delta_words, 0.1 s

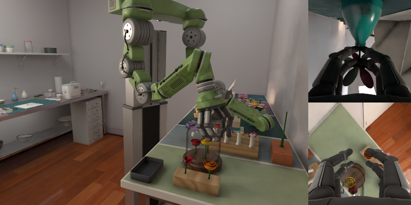R 213 249 623, 24 93 -29, -88 8 -46, 31, tips 18 -24 146, 18 23 147, -18 23 147, -18 -23 147. L 656 333 1270, 28 -2 96, -96 1 28, 1, tips 18 9 147, 18 -8 146, -18 -13 147, -18 13 147. Base. Camera 437, 0 22 98, 100 -1 0

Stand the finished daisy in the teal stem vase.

R right 0 tipaway 0 open 1t500500500i500501500m500501500r500499500 L right 0t500501500m500500500 B500500500
